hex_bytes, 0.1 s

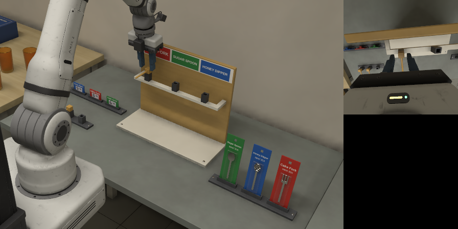R -49 686 1345, 8 99 11, 83 0 -56, 34. Camera 933, 3 55 83, 100 -5 0

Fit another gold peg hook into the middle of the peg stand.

7B07887F9800800800B11
